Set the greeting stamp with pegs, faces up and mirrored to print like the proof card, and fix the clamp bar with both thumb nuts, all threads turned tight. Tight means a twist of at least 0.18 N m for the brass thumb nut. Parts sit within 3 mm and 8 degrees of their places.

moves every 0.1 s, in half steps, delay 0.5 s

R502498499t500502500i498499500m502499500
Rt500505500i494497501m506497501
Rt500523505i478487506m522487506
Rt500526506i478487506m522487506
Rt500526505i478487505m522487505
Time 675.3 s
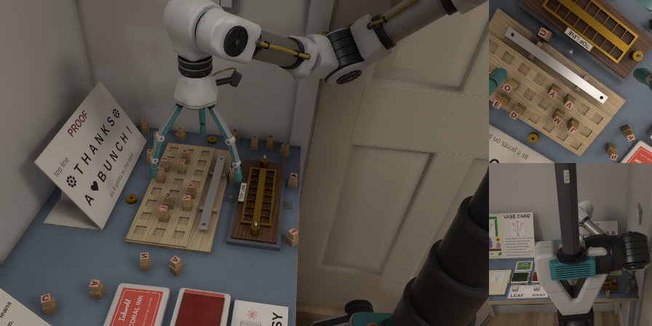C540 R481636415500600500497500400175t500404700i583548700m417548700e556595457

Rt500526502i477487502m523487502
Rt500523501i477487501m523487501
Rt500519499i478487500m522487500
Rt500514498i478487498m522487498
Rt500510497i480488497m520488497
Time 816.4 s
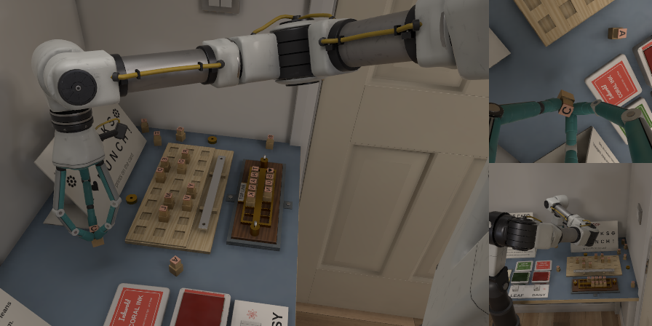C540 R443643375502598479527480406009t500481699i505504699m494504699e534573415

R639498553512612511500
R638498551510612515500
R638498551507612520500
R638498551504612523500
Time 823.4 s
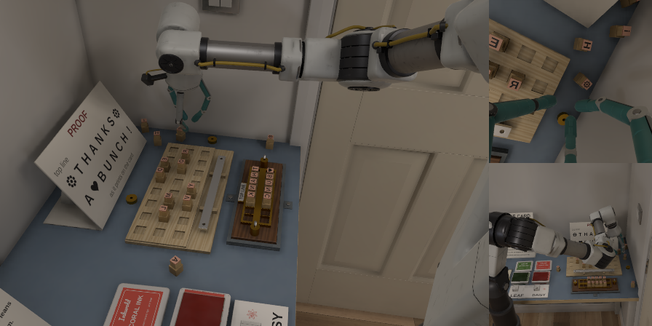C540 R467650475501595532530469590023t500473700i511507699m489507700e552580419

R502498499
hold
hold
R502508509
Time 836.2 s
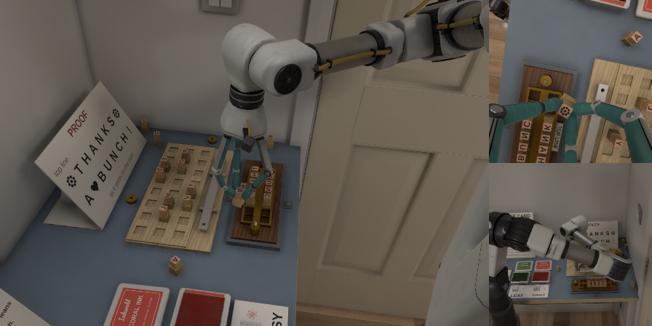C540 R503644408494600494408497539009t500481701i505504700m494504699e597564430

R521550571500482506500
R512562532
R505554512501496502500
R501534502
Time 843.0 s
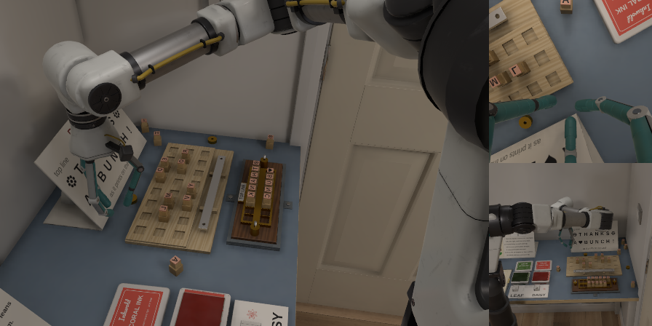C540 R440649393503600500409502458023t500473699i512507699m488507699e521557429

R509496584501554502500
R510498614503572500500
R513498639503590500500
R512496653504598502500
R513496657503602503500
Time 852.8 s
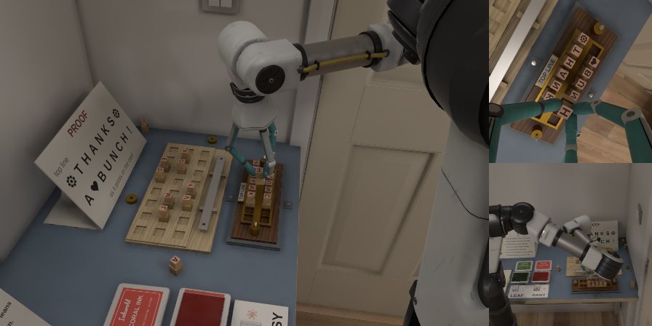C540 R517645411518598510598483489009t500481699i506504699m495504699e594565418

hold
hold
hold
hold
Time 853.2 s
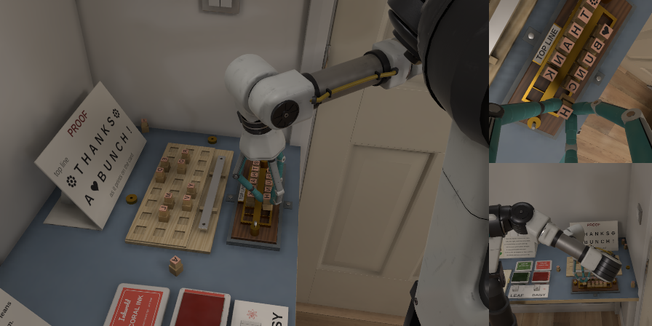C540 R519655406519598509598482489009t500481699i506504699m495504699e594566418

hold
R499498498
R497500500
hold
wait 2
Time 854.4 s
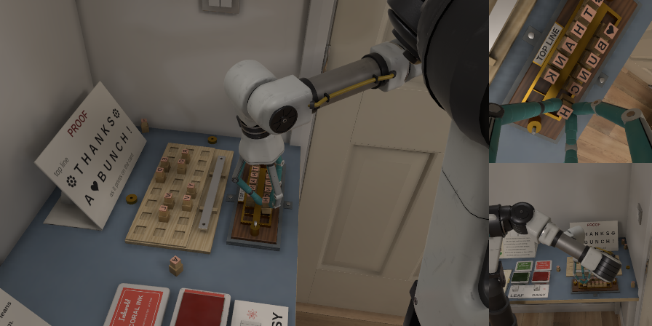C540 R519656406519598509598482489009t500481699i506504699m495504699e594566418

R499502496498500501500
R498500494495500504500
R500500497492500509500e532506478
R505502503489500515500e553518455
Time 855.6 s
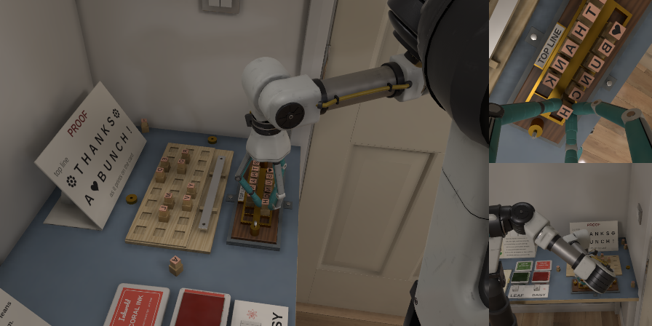C540 R519659407508600501599492489009t500481699i506504699m495504699e604571408

hold
Rt500491500i505503500m495503500
Rt500487500i509505500m492505500
Rt500487500i511507500m489507500
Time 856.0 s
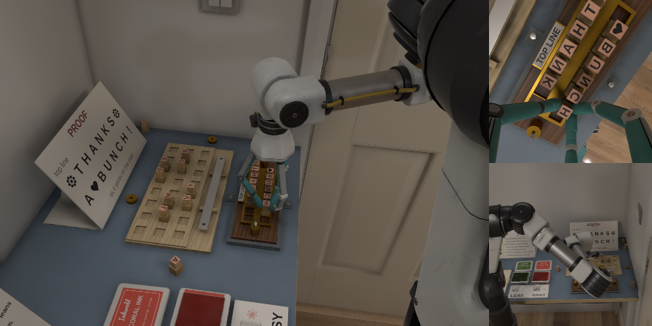C540 R520660408505600498599495489009t500481699i506504699m495504699e607571406

Rt500493500i506503500m495503500
Rt500502500i499499500m500499500
Rt500505500i496497500m503497500
hold
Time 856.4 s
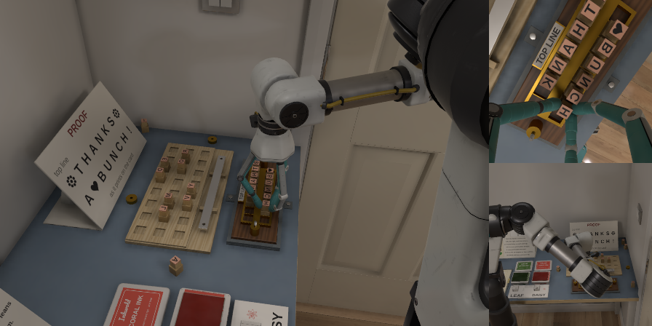C540 R520660408505600498599495489013t500478699i507505699m494505699e607571406

Rt500503500
hold
hold
hold
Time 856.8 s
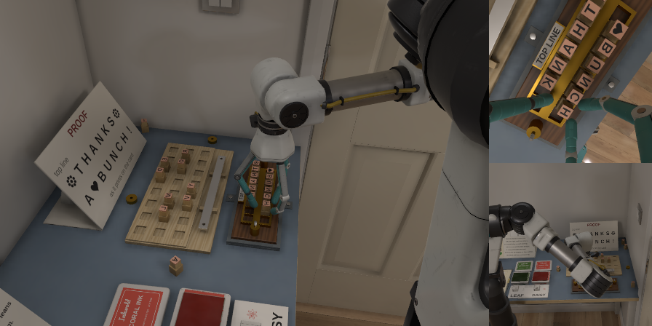C540 R520660408505600498599495489029t500470699i514509699m487509699e607571406

R499476498
R496452501501504502500
R473430518503526500500
R446428535503552500500
R411440559504582502500e421550528
R392458573504602502500e398562531
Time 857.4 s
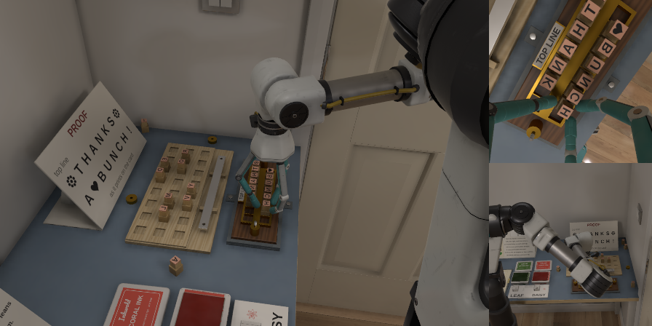C540 R520659408505600498599495489023t500474699i511507699m488507699e607571406

R380468581505614503500e383552539
R380470581505616503500e383516554
R387458577505610503500e391484561
R401442568503598503500e407460563
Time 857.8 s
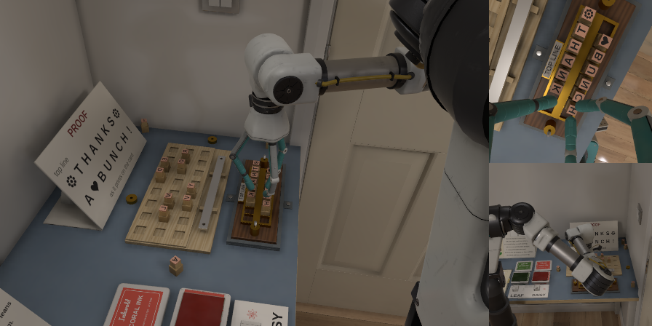C540 R514649412504600499595496470023t500474699i511507699m488507699e604571408

R432418547503568503500e437442556
R460402526503540503500e464436547
R457410526502538506500e464450535
R434432543503556510500
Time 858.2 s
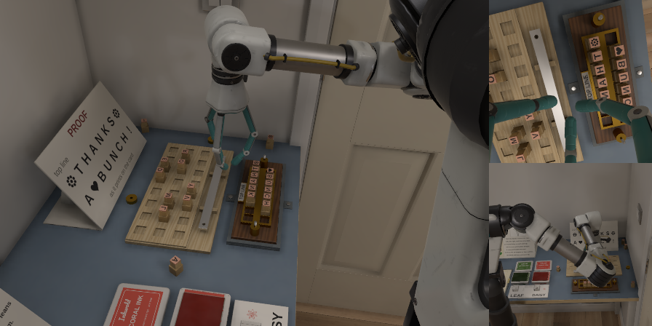C540 R493643426502600500556499417023t500474699i511507699m488507699e586580414

R402462564502578514500
R386482579501590517500
R385494581500592518500e413474521
R388498579500590518500e416474516
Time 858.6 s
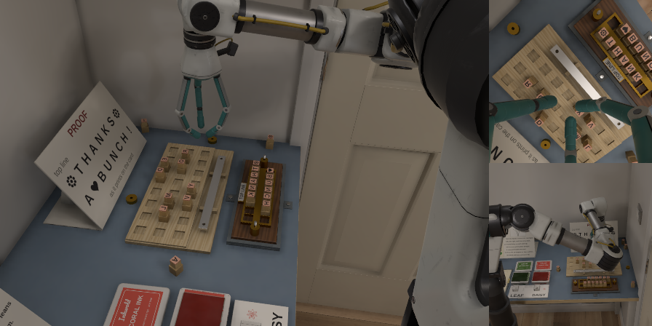C540 R480628436500600501516501401023t500474699i511507699m488507699e571569426

R393498575498586520500
R396498572497584521500
R400496571495582522500
R406498569494578521500
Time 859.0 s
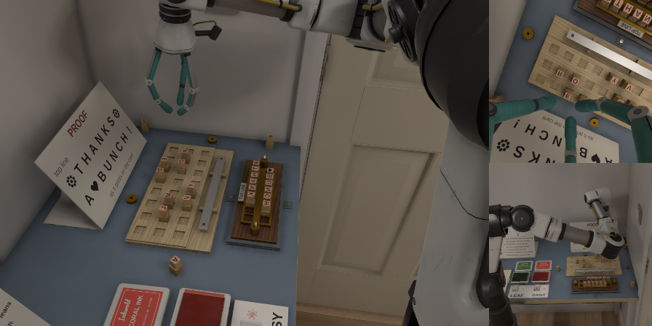C540 R461623448492600503466500406023t500474699i511507699m488507699e557563431

R408498568493576522500
R404498566490576522500
R397500567488580523500
R398508563488576523500
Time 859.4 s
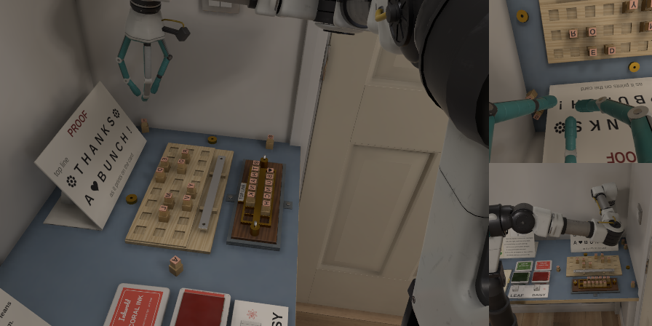C540 R444623461485599506428494431023t500474699i511507699m488507699e546559433

R414526550491564521500
R441548532494544515500
R470564515
R491570502501508504500
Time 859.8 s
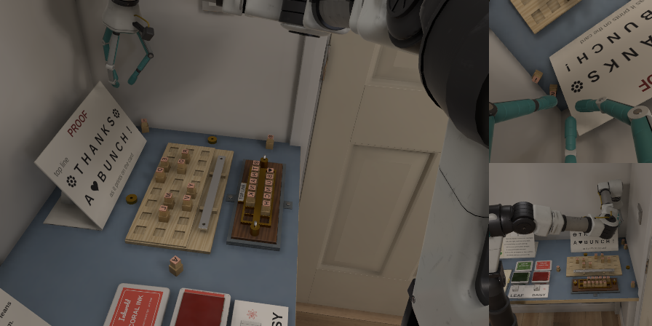C540 R425623476476597510405479478023t500474699i511507699m488507699e525562429

R502566496
R503552495
R503528495
hold
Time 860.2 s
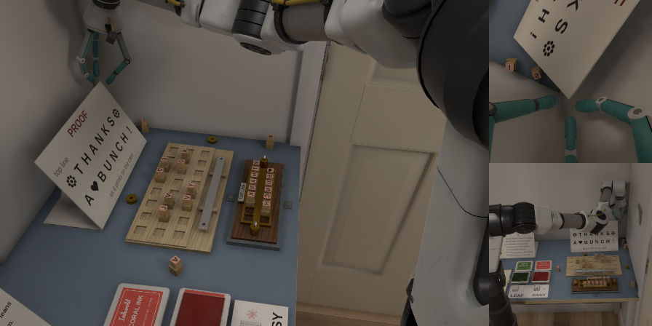C540 R412630484471595512405470510023t500474699i511507699m488507699e509565421

hold
hold
R504496486
R503496479
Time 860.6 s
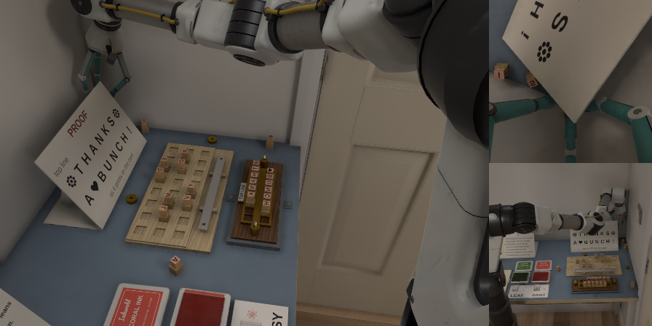C540 R411640484470595513405469510023t500474699i511507699m488507699e508568419

R502494472
R502494472
R504496471
R502496472t500499501
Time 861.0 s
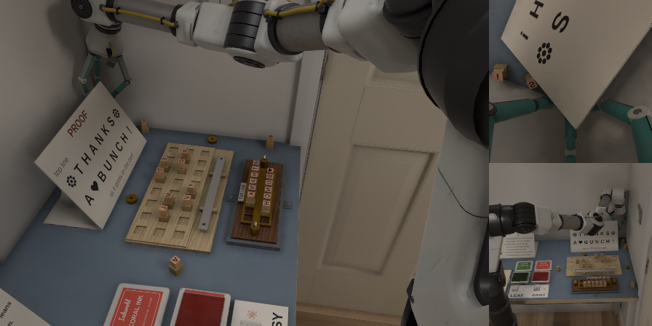C540 R411641484470595513405469510023t500474699i511507699m488507699e508569419

R502494472
R501494470t500499501
R501496470500502500500
R502496475
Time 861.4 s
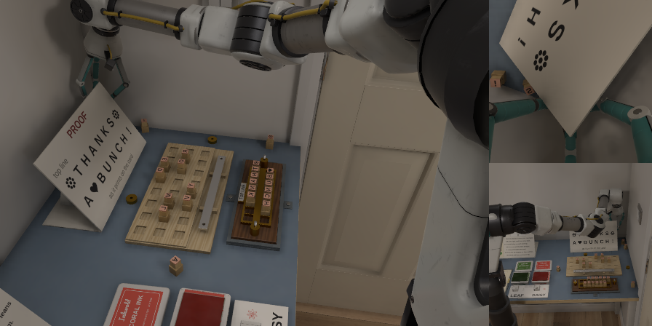C540 R411641480470595513405469510023t500474699i511507699m488507699e511571419

R502496487t500501499
R505492503t500502499
R504478515t500502498
R507460518t500500499
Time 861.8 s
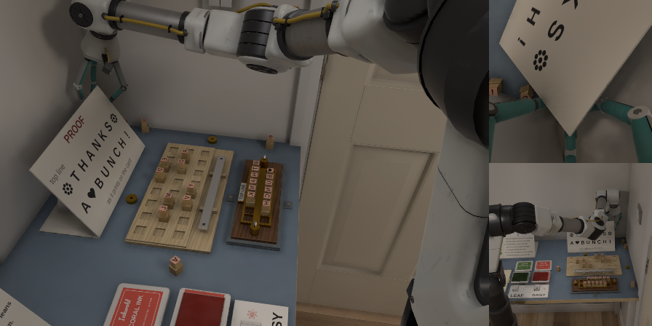C540 R411640475470595513406469510024t500473700i511507699m488507699e513572419

R506438513t500499500
R505424506501500502500t500499501
R504422499
R505432496
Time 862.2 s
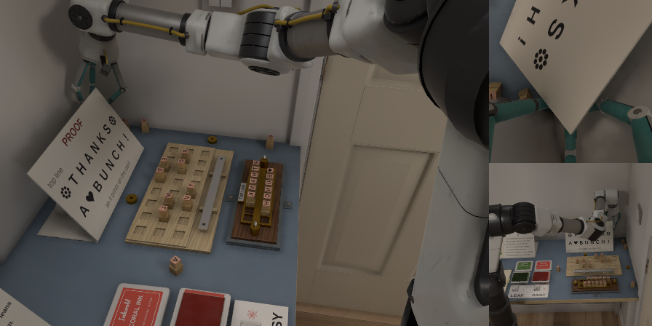C540 R411639475470595514406469511022t500474699i511507699m488507699e514572420

R503454497
hold
R502492496
hold
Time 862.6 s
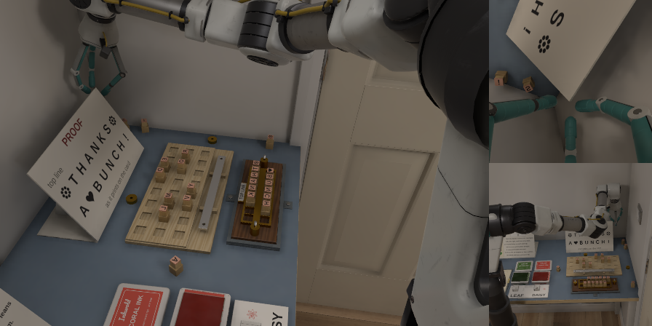C540 R411630477470594514406469511023t500473699i511507699m488507699e514569421

hold
hold
hold
R507496496
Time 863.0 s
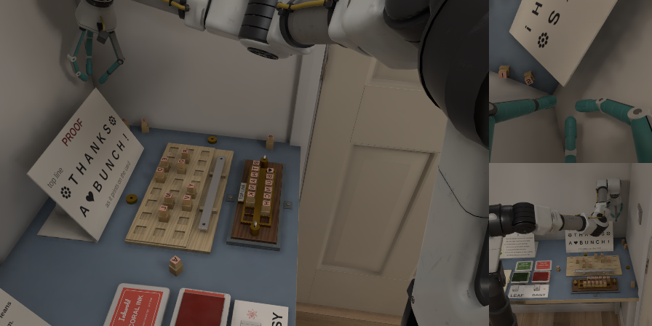C540 R411623477470594514406468511023t500474699i511507699m488507699e514567423

hold
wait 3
R502516493
R502536490500498500500
R504556489
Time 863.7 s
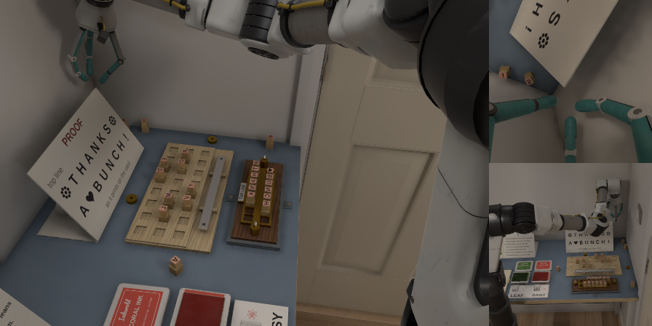C540 R412623477470594514406468511023t500474699i511507699m488507699e515567423

R504562492
R503564495
R503558495
R502540487
R502520480
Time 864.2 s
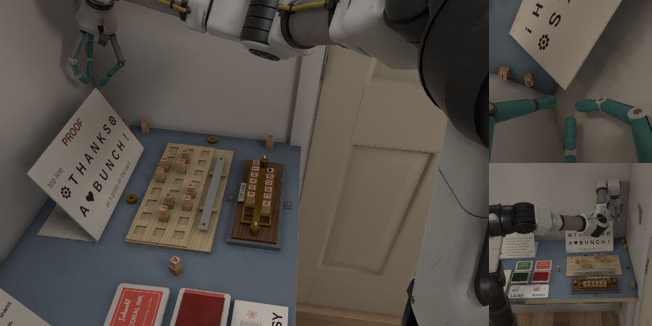C540 R411627476470594514406469510023t500474699i511507699m488507699e515569422

R501502473
R501498473
R503496485
R503494497
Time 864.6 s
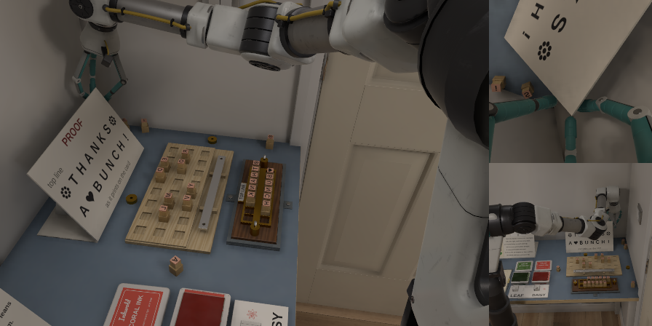C540 R411639475470595513406469510023t500474699i511507699m488507699e515572420

R504476507t500499500
R505456512
R503434510
R504424505
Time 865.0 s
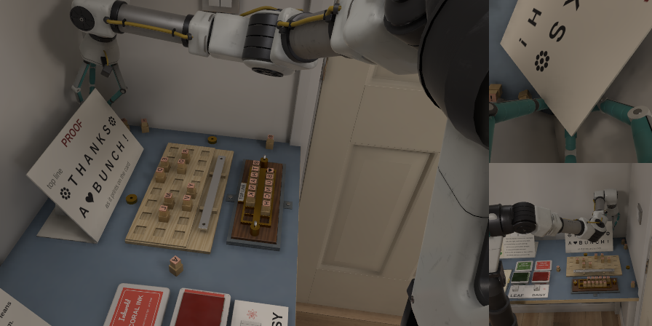C540 R411640472470594514406469510023t500474699i511507699m488507699e516574420

R504426499t500501500
R505434496
R505456496
hold
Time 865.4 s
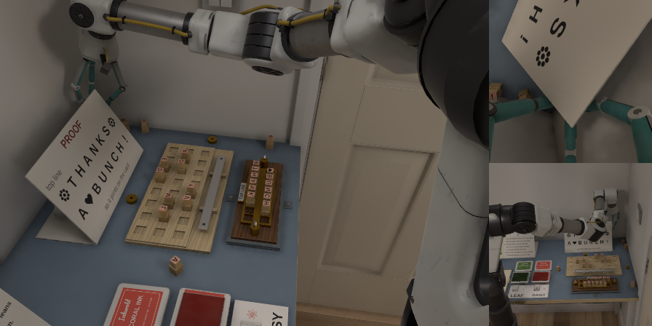C540 R411637473470594514406469510023t500473699i511507699m488507699e516573420

hold
hold
R521500509508492491500
R539508522517484480500
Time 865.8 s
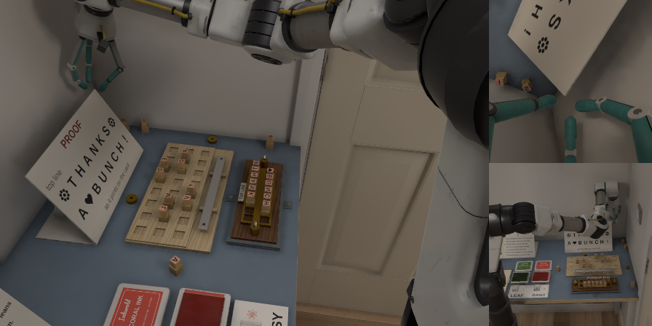C540 R411625474470594514406469510023t500473699i511507699m488507699e516568422

R565528539530472467500
R585548551538462455500
R592568556538458449500
R586578553534462450500
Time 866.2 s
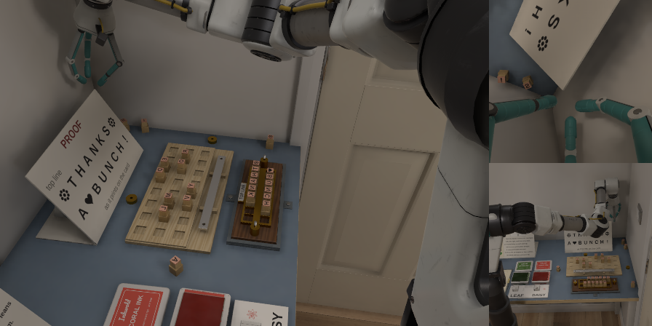C540 R411623474470594514406469510023t500474699i511507699m488507699e516568423

R561582535524474464500
R535580517513486478500
R514576504
R506570498
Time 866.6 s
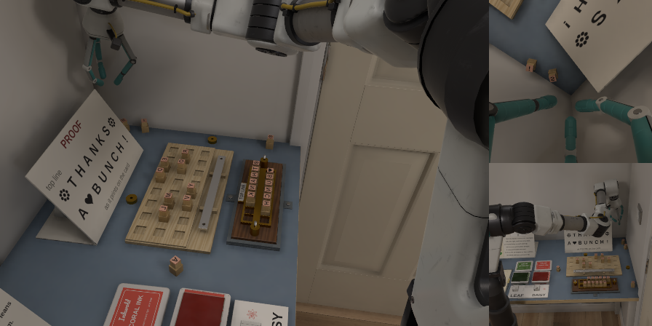C540 R421628480484596524401485492023t500474699i511507699m488507699e518566424

R502564496
R505554496
R505534496
hold
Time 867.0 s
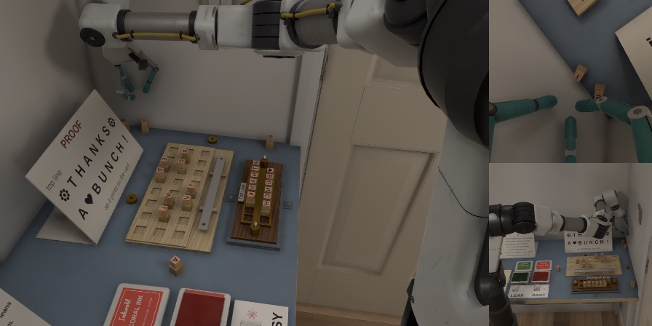C540 R434642489501593538404511474023t500474699i511507699m488507699e518568423

hold
R503496497
hold
R503498497
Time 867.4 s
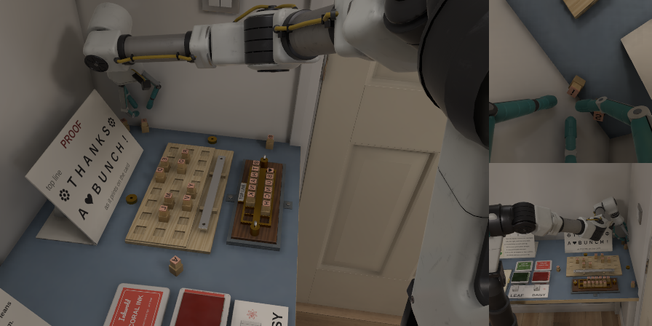C540 R434655489502592538404513474023t500474699i511507699m488507699e515574419

R502512496501500502500
R502528496
R502538496
R503538497
R503524497
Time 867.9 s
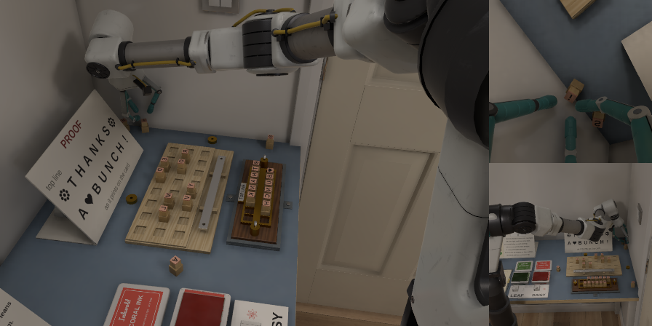C540 R434657489502592538404513474023t500474699i511507699m488507699e515574419

R505510496
hold
hold
hold
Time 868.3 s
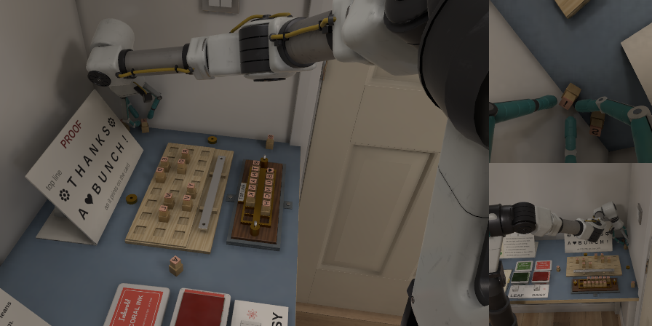C540 R434663489501592539404512474023t500474699i511507699m488507699e513576416

Rt500509500i494496500m506496500
hold
Rt500507500
Rt500505500i496497500m504497500
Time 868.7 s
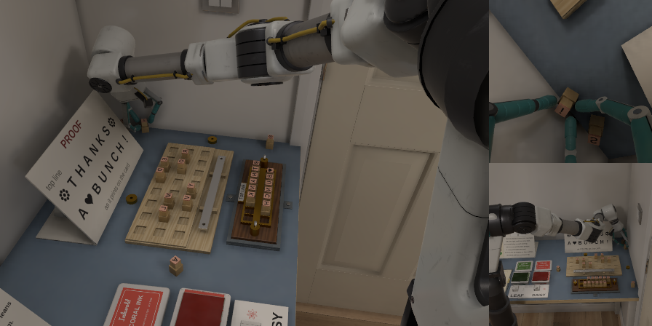C540 R434665489501592539404512474023t500474699i511507699m488507699e512577416

Rt500507499i496495500m506496499
Rt500510498i495493499m508494498
Rt500512497i495491498m508493497
Rt500513496i495490497m507492496
Rt500515495i495488495m507491495
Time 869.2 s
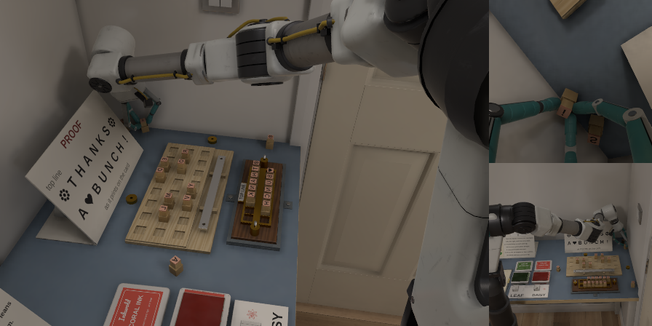C540 R434665489501592539404512474013t500480700i507505700m492505700e512577416

hold
hold
hold
R503474497t500501500i499497499m499498500
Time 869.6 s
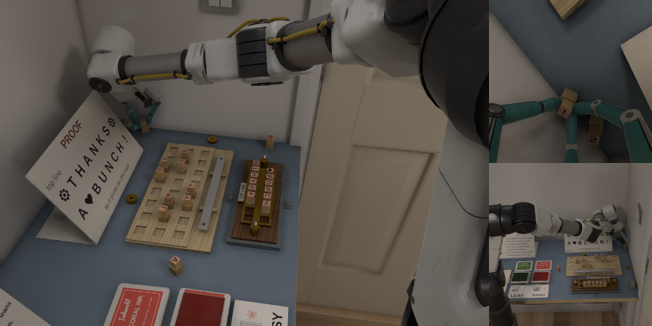C540 R434665489501592539404512474010t500481700i506505701m495505700e512577416

R505450496t500502500i499496499m498497500
R503418495501502502500t500504499i498494498m497495500
R507402484t500507498i498493498m497494500
R509412448500508506500t500510497i498492497m498493499e544472533
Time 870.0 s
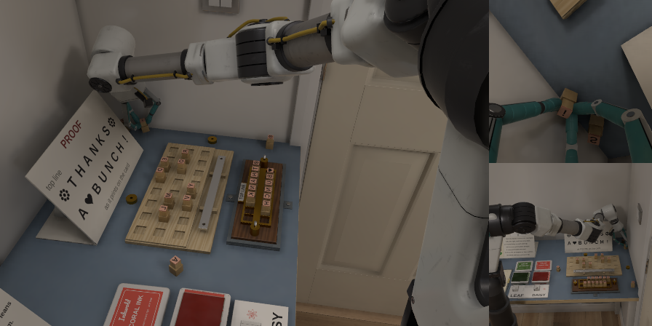C540 R434665489501592539404512474009t500481700i506505700m495505699e512577416

R515436406498514507500t500512496i498491497m500493498e554484530
R519466371498518510500
R519482355498520510500
R518494348496522511500
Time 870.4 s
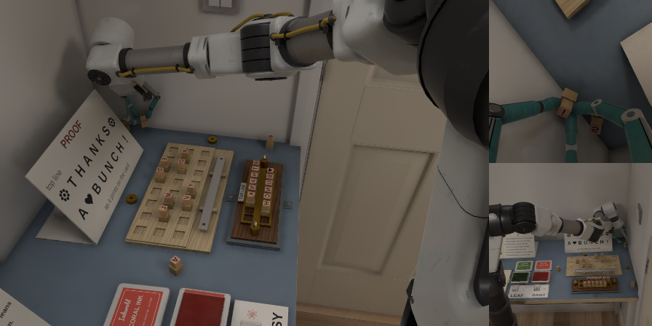C540 R434658489501592539404512474011t500479700i506505700m494504700e515575418

R520496347496522511500
R520498347498522513500
R519500353498522513500
R516518371498520510500
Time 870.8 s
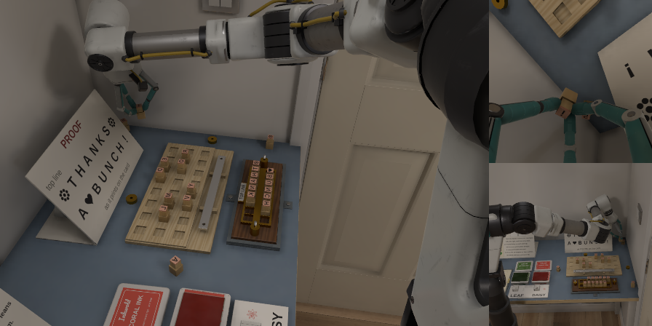C540 R435646476500592539402508480010t500480700i505504699m493503700e525571424

R513538397498516507500
R509556437
R507564468498504501500
R502560490
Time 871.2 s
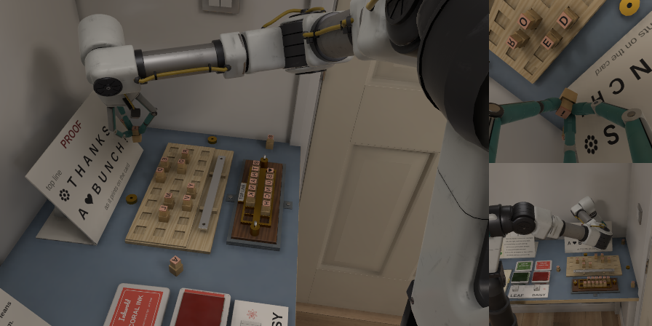C540 R439646446497592538400500494010t500480700i505504699m493503700e533578423

R502552496
R500532497498500501500
hold
hold
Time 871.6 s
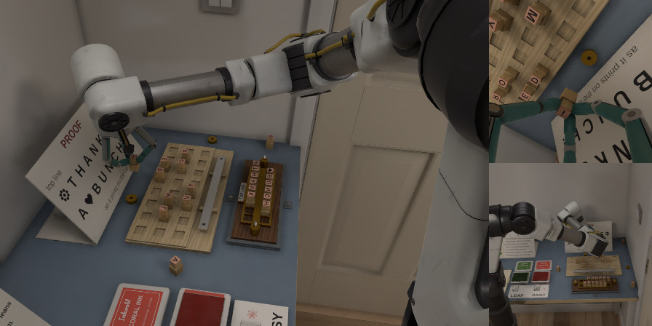C540 R441653430497593538400496503010t500480700i505504699m493503700e533586417

hold
hold
hold
R502496499
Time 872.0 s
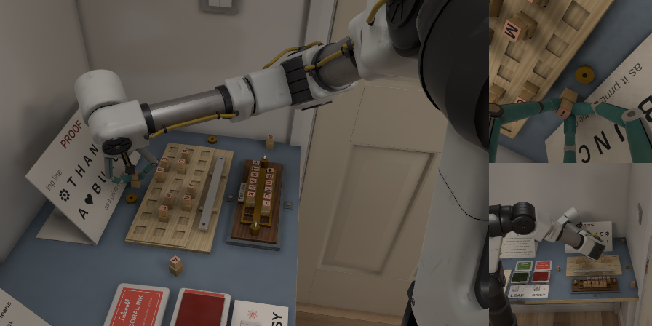C540 R441662429497593537400496504010t500480700i505504699m493503700e533588416

R501496502
hold
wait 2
R500502494506492498500
R499508493509486495500
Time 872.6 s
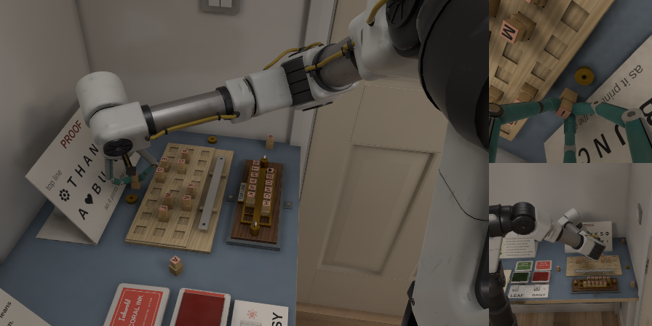C540 R441662429497593537400495504010t500480700i505504699m493503700e533588416

R499516493509486495500
R499516496
R503512497
hold
R503500497
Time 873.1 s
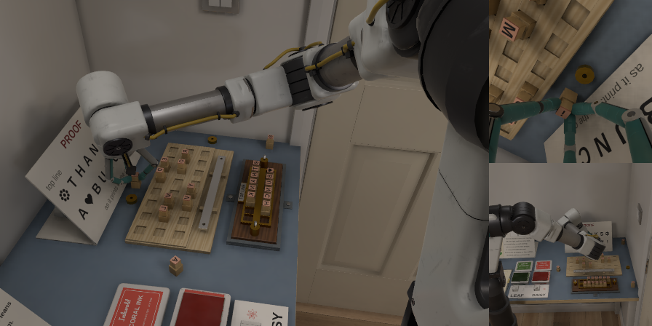C540 R440662429497593537400496503010t500480700i505504699m493503700e533588416

hold
Rt500503500i501498501m502500500
Rt500505500i501497501m504500500
Rt500508499i501496501m505500499
